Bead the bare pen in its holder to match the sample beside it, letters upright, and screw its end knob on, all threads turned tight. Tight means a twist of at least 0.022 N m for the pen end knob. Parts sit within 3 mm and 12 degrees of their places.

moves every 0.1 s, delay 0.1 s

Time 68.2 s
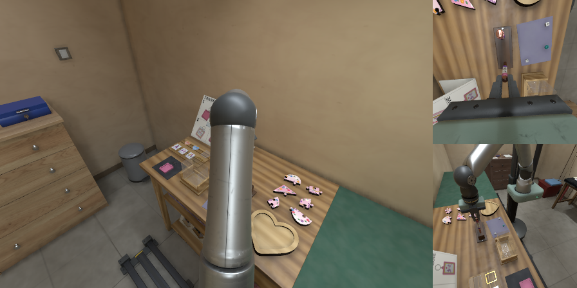C537 R520641418500600500420500440012e506543337

R500500500500553500500
R500500500500553500500
R500500500500552500500
R500500500500552500500
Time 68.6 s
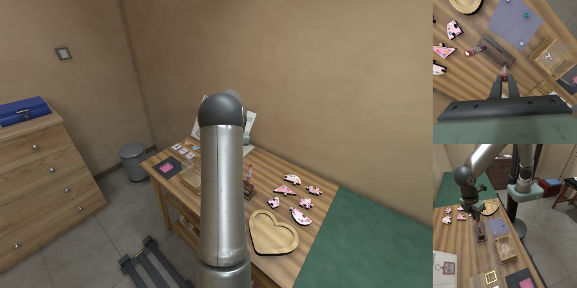C537 R520641417500600500401500516012e500544338

R500501500500553500500
R500500500500553500500
R500500500500552500500
R500500500500552500500
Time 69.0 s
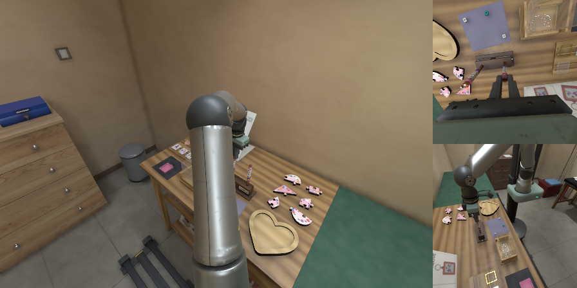C537 R520641417500600500444500583012e494545339

R500500500500552500500
R500500500500553500500
R500500501500553500500
R500500501500553500500
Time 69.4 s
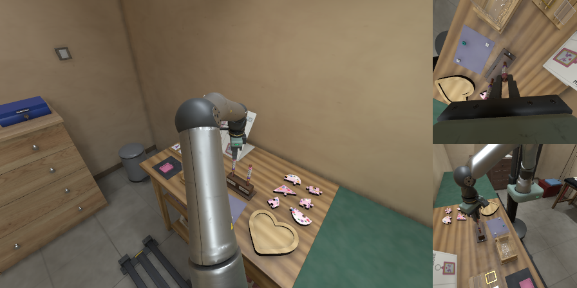C537 R520641418500600500522500598012e488548340

R500500500500552500500
R500500500501552500500
R500500500500553500500
R500501500500553500500
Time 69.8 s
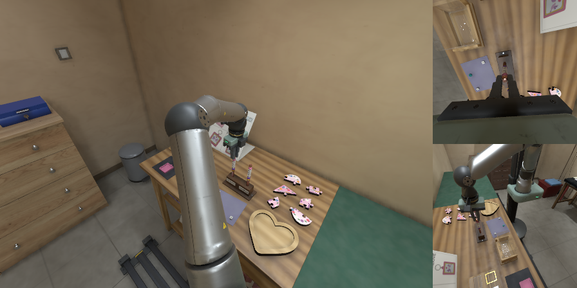C537 R520641417499600500586501551012e481551342

R500501500500552499500
R500501500500549499500
R500500500500543500500
R500500500500526500500
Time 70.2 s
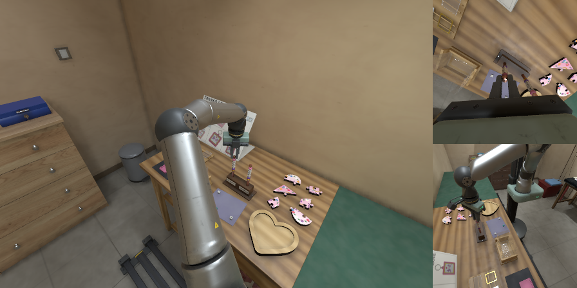C537 R520641417500600500598500480012e475555343

R500500500500509500500
hold
hold
R500500500500500500510
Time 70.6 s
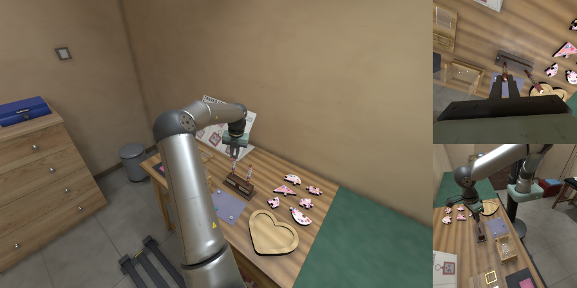C537 R520641418500600500596500472012e475556344

R500500500500500500507
hold
hold
R500500500500497500500
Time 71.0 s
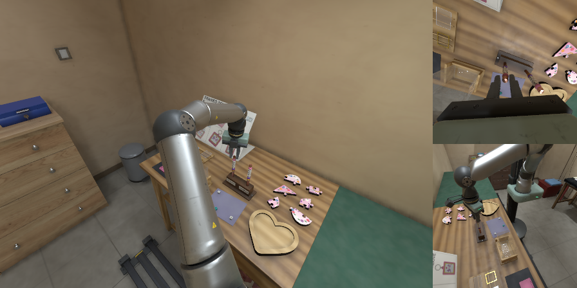C537 R520641418500600500596500472019e475556344

R500500500500480500500
R501500500500463500500
R501500500500453500500
R500500500500448500500
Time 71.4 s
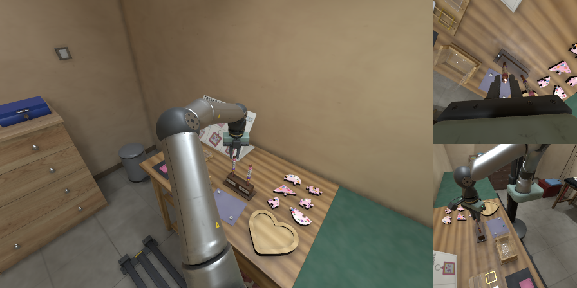C537 R520641418500600500598500520019e479553343

R500500500500446500500
R500500500500446500500
R499500500500446500500
R500500500500446500500
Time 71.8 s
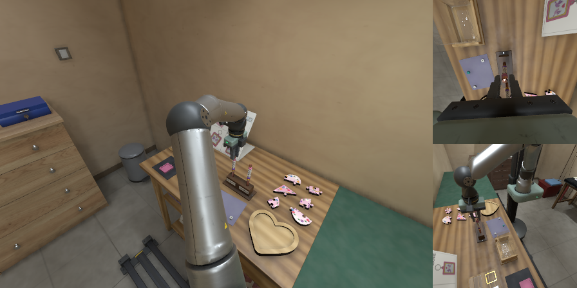C537 R520641418500600500551500586019e485549341

R500500500499447500500
R500500500499447500500
R500500500500446500500
R500500500500446501500
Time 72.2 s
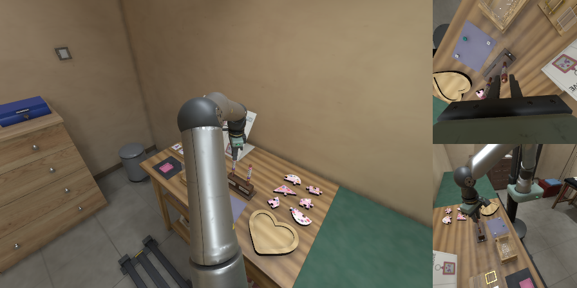C537 R520641418500600500471500596019e492546339

R500500500500446501500
R500500500500447500500
R500499500500447500500
R500500500500446500500
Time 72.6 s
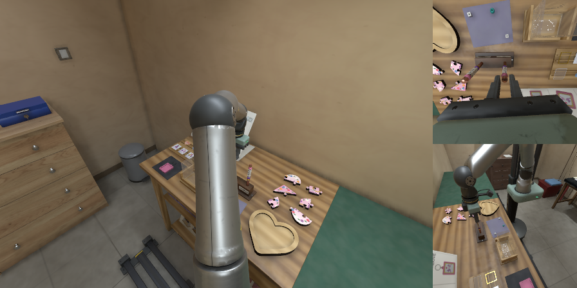C537 R520641418500600500410500544019e499544338

R500500500500446500500
R500500500500446500500
R500500500500446500500
R500500500500446500500
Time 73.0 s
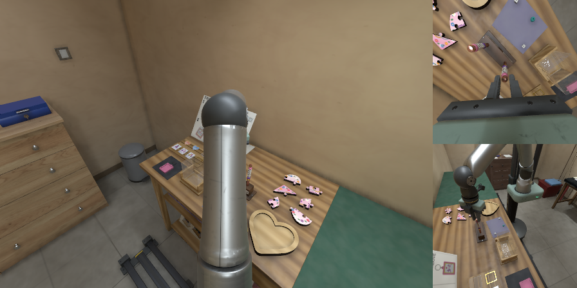C537 R520641418500600500407500463019e505543337

R499500500500446500500
R500500500500447500500
R500500500500447500500
R500500500500446500500
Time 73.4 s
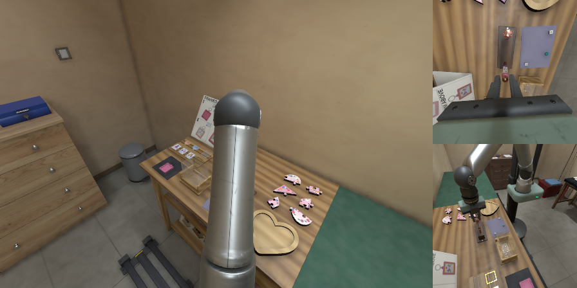C537 R520641418500600500465500406019e511543336

R500501500500446500500
R500501500500447500500
R500500500500447500500
R500500500500446500500
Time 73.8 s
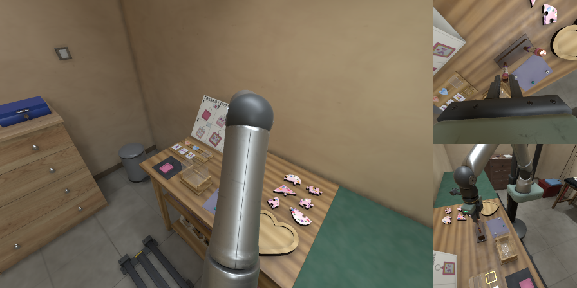C537 R520641418500600500545500411019e517544336

R500500500500446500500
R500500500500447500500
R500500500500450500500
R500500499500456500500
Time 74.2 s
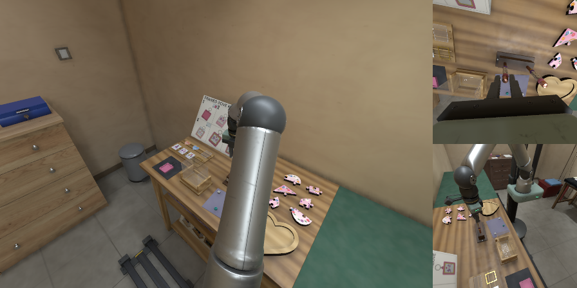C537 R520641418500600500596500471019e524545335

R500500500500474500500e513504499
R500500500500492501500
hold
hold
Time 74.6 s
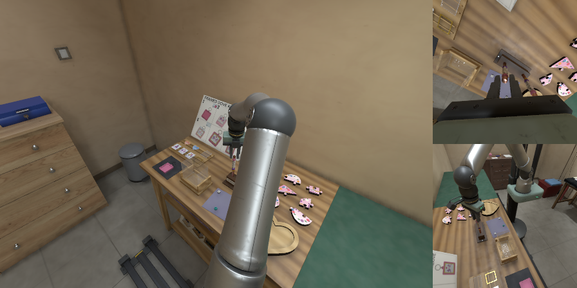C537 R520641417500600500600500494019e527545335

R500500500500500500494
hold
R500500500500500500496
hold
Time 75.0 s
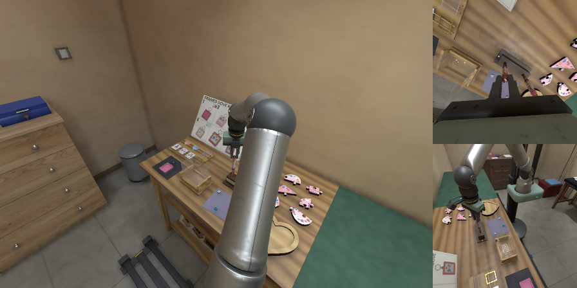C537 R520641417500600500600500494012e527545335

R500500500500500500496
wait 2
R500500500500520500500
R500500500500540500500
R499500500500548499500
R500500500499550500500
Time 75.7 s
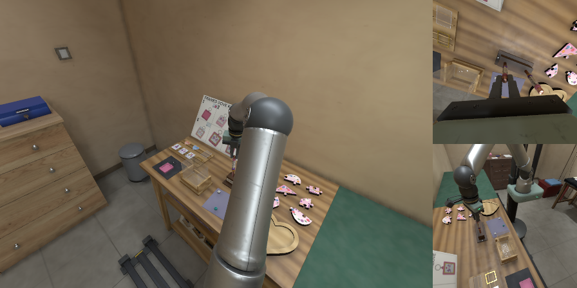C537 R520641417500600500590500456012e523544335

R500500500500552500500
R500500500500552500500
R500500500500551500500
R500500500500552500500
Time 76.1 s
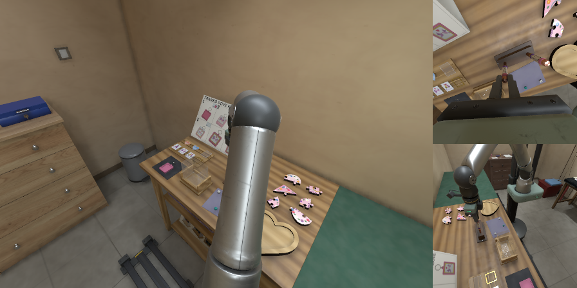C537 R520641417500600500532500405012e517543336

R500500500500552500500
R500500500500552500500
R500500501500552500500
R500500500500552500500
